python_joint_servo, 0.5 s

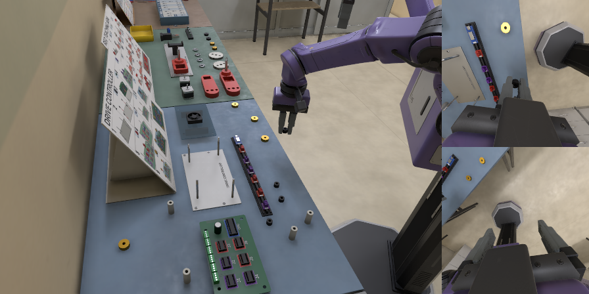R joints 151 47 70 104 4 -134 105, 380 -189 359, 0 0 -100, 0 -100 0, 94. L joints 148 17 30 105 -15 -68 -22, 479 138 133, 0 0 -100, -99 -17 0, 15. Torso joints 656. Base. Camera 447 934 696, 21 -74 -64, -96 -29 3
right.servo_j([2.630, 0.820, 1.216, 1.817, 0.078, -2.333, 1.840])
right.gripper.move(0.094)
left.servo_j([2.586, 0.293, 0.528, 1.831, -0.269, -1.186, -0.390])
left.gripper.move(0.015)
torso.move(0.656)
base.move(0.000, 0.000, 0.000)

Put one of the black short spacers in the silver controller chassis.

right.servo_j([2.623, 0.806, 1.218, 1.806, 0.075, -2.329, 1.837])
left.servo_j([2.587, 0.302, 0.522, 1.834, -0.273, -1.185, -0.397])
left.gripper.move(0.000)
base.move(0.045, 0.003, 0.135)
